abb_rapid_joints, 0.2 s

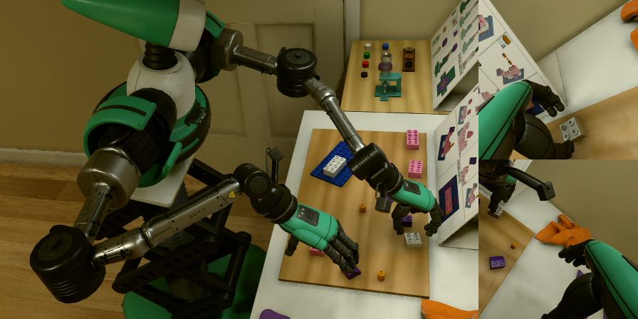R joints 120 92 -100 131 70 -68 43, 462 -313 942, 1 0 -100, 100 0 1, 96, tips 15 -12 123, 21 106 124, 4 106 125, -13 107 122, -28 104 102. L joints 93 -9 -92 51 47 -73 79, 641 -117 818, 0 0 -100, -98 -18 0, 44, tips 15 -17 124, 23 -76 125, 6 -76 125, -10 -40 66, -21 -39 59. Torso joints 184. Base. Camera 578 -957 1743, -27 72 -64, 96 24 -14
T_ROB_R: MoveAbsJ [119.8,91.9,-100.3,131.5,69.9,-67.9,43.5], vmax, fine, tool0;
T_ROB_R: g_MoveTo 96.0;
T_ROB_R: Set_thumb [15.0,-12.1,123.1];
T_ROB_R: Set_index [21.1,105.7,124.2];
T_ROB_R: Set_middle [4.0,106.3,125.3];
T_ROB_R: Set_ring [-12.5,106.7,121.6];
T_ROB_R: Set_little [-28.1,104.4,102.2];
T_ROB_L: MoveAbsJ [92.8,-8.7,-92.5,51.2,47.5,-73.3,78.6], vmax, fine, tool0;
T_ROB_L: g_MoveTo 44.4;
T_ROB_L: Set_thumb [14.7,-16.8,124.1];
T_ROB_L: Set_index [23.4,-76.3,125.1];
T_ROB_L: Set_middle [6.2,-76.0,125.4];
T_ROB_L: Set_ring [-9.8,-40.4,65.7];
T_ROB_L: Set_little [-21.1,-38.7,59.1];
Set_torso [184.1];
Set_base [0.0,0.0,0.0];

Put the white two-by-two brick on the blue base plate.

T_ROB_R: Set_thumb [14.9,-12.0,123.1];
T_ROB_L: MoveAbsJ [92.2,-8.6,-92.8,51.2,47.0,-72.9,79.0], vmax, fine, tool0;
T_ROB_L: g_MoveTo 44.0;
T_ROB_L: Set_thumb [14.8,-16.3,124.1];
T_ROB_L: Set_index [23.3,-75.6,125.8];
T_ROB_L: Set_ring [-9.9,-40.4,65.8];
T_ROB_L: Set_little [-21.3,-39.2,58.3];
